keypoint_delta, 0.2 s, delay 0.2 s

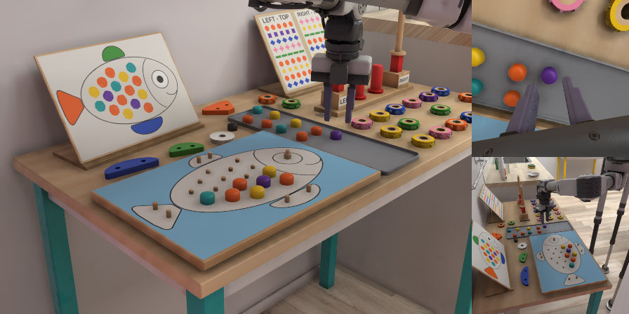R 204 375 1083, 0 100 1, 96 0 -29, 31. Base. Camera 1200, 0 40 92, 100 1 0

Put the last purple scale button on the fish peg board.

R499529502 B500500500
